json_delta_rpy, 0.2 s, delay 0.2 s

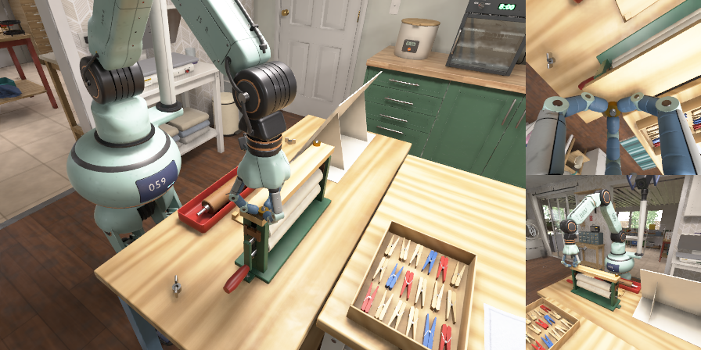R 516 -63 190, 2 1 -100, 86 51 2, 16, tips 0 -17 132, 14 7 132, -14 8 132. Base. Camera 754 -429 598, -45 68 -58, 83 56 2

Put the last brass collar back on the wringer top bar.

{"arm": {"grip": 0.22, "thumb": {"thumb_x": 0.0, "thumb_y": -2.7, "thumb_z": 0.3}, "index": {"index_x": 2.8, "index_y": 2.5, "index_z": -0.7}, "middle": {"middle_x": -3.7, "middle_y": 1.6, "middle_z": -0.8}}}
